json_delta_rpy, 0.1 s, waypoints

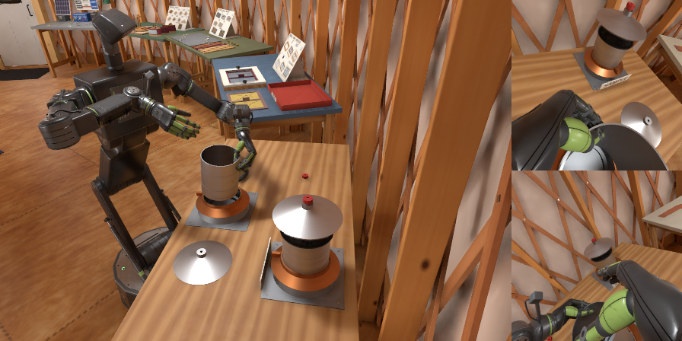R 410 49 430, 34 81 -48, 91 -41 -6, 96, tips 15 -12 123, 21 106 124, 4 106 125, -13 107 122, -28 104 102. L 513 151 235, -3 -77 -64, -91 -24 34, 0, tips 14 -42 123, 20 -53 125, 2 -56 125, -12 -56 121, -28 -52 109. Base. Camera 1385 -637 943, -59 61 -53, 73 68 -4

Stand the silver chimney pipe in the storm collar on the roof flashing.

{"right": {"position": {"x": 0.0, "y": 0.2, "z": 0.0}, "rotation": {"roll": 0.0, "pitch": -0.1, "yaw": 0.0}}, "left": {"position": {"x": 1.0, "y": 0.8, "z": -13.2}, "rotation": {"roll": -0.4, "pitch": 0.6, "yaw": 0.2}, "thumb": {"thumb_x": 9.0, "thumb_y": -37.0, "thumb_z": -23.0}, "index": {"index_x": -0.2, "index_y": 20.3, "index_z": -10.3}, "middle": {"middle_x": 2.1, "middle_y": 12.9, "middle_z": -6.8}, "ring": {"ring_x": 0.7, "ring_y": 5.9, "ring_z": -2.4}, "little": {"little_x": 0.1, "little_y": 0.1, "little_z": 0.0}}, "base": {"forward": 0.2, "left": -0.4, "turn_left": 0.0}}
